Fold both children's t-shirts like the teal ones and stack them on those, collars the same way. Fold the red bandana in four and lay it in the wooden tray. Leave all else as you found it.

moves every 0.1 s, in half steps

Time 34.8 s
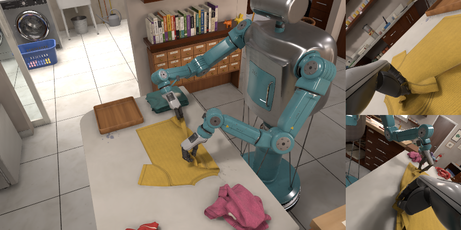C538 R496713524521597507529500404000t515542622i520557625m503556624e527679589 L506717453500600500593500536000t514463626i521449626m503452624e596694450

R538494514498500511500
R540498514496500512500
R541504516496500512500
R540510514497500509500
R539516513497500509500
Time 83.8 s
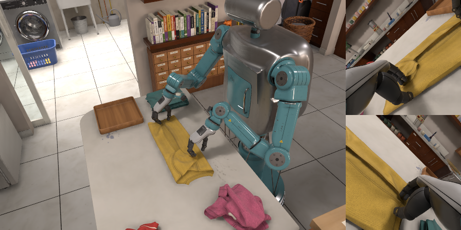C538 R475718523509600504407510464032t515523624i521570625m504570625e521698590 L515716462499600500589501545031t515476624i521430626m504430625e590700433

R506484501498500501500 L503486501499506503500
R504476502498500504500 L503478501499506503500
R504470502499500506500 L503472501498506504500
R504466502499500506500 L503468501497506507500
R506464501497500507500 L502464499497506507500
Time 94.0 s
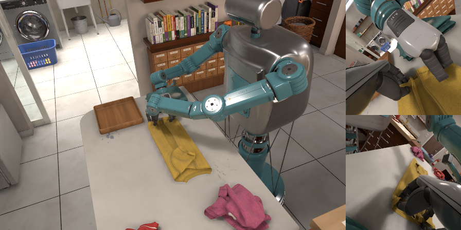C538 R483722531500600500534500406001t516541622i521556624m504559624e513686609 L461722521500600500547500412005t516460622i521441625m504439625e533663468

R500506500t502521491i500487495m500493498 Lt502477489i499517493m501509496
Rt503520491i499486495m501493498 Lm500508497
R500504500i499486494 L500506500
R502504499t503520491i499485494m500494498
R501506497t503521490m500494498 L501506497t502478490i499517493
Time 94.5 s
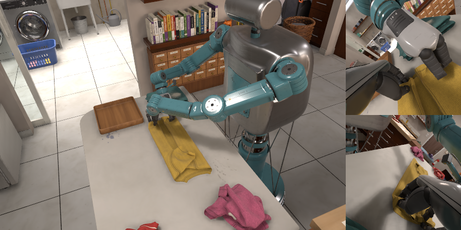C538 R483722531500600500534500406000t515544622i522555624m504555623e513686608 L461722521500600500547501412002t516459622i521441624m504442624e533664467

Li499518493m501507497
Ri498485494m500494498
Rt504521490
Rt504522490
Ri498485493m501494497 Lt502477489
R500504500
Ri498484493m501493497
Rt504522489
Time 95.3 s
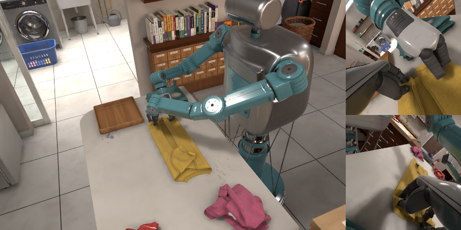C538 R484722531500600500534500406000t513544622i520555624m504554624e513686608 L461722521499600500547501412002t517458622i522442625m505442624e533664467

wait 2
Rt505523489
R500502500 L501504497
R501496497 L502498496
R499490496501500502500i501483492 L501488494
R503480493 L502480492e495488474
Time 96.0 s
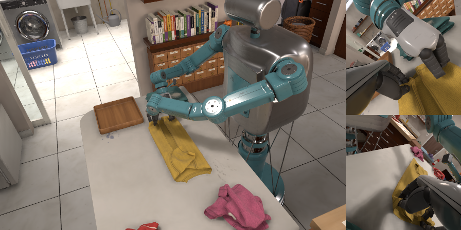C538 R484720530500600500534500406000t514544622i523553624m504555624e513686608 L461721520500600500547500412002t517459622i522442625m505442624e533664465

R505472492503500501500t505523489m500492497 L505472492503500501500e494482466
R504468488503500501500i496485493 L505466490e496480462
R506462484503500501500i495486494 L506460487504500502500e495478460
R508458483504500502500t504522489 L508458483e498476456
R509456480506500501500m501492496 L509456477503502501500e500480457
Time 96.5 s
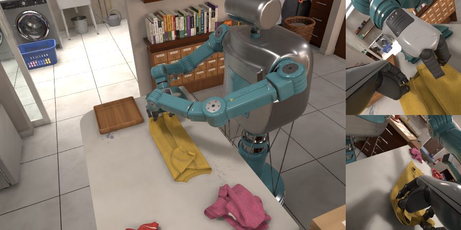C538 R485711527498600503534504406000t515545622i525551624m504554624e509684605 L463711517498600502547503412002t517459622i522442625m505442624e532658455

R509458477t504523488 L511456476504502499500e502486458
R509458473503500501500 L510456475
R512456471503500501500 L510458472503500501500
R514456467503500501500 L513456468503500501500
R516458466503500501500 L515458464504502502500
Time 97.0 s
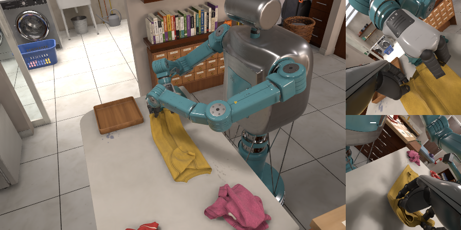C538 R488699519498600506534507406000t515545622i525551624m504554624e503681597 L466699509497600505547506412002t517459622i522442625m505442624e534655444

R516462463503500501500 L515460461
R515464461503500501500 L514464460503502501500
R516466459503500501500 L514466460503502501500
R518470457503500501500 L516472459503502501500
R519476459504500502500 L516474459503502501500
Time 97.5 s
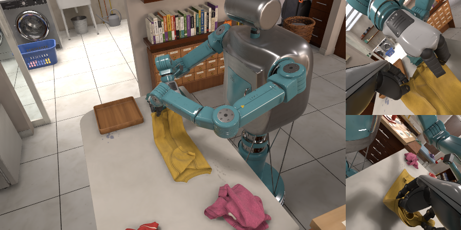C538 R493690509497600509534510406000t515545622i525551624m504554624e498678585 L470690499496600508545509411002t517459622i522442625m505442624e538652433

R518478457504500502500 L516478459506502501500e521492460
R518480457504500502500 L518480457506502501500
R519482456504500502500 L517484456504502502500
R518484455506500501500e484472458 L517486456506502501500
R517486456506500501500e482466462 L517486456506502501500
